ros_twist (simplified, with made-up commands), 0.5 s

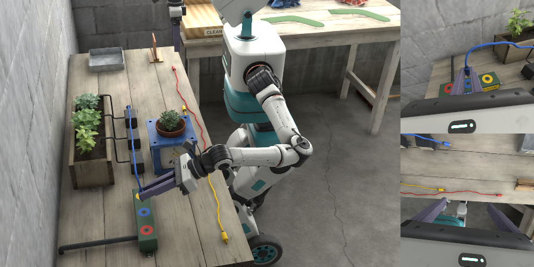R 339 -154 247, 0 0 -100, 0 -100 0, 128. L 498 639 124, 89 0 -46, -2 -100 -4, 15. Base. Camera 453 1663 1084, -10 -80 -59, -99 12 1

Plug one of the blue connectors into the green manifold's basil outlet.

right_twist: {linear: {x: 0.000, y: 0.000, z: 0.000}, angular: {x: 0.00, y: 0.00, z: 0.00}}
right_gripper: {position: 0.128}
left_twist: {linear: {x: -0.002, y: 0.017, z: -0.043}, angular: {x: -0.06, y: -0.07, z: 0.08}}
left_gripper: {position: 0.000}
cmd_vel: {linear: {x: 0.000, y: 0.000}, angular: {z: 0.000}}
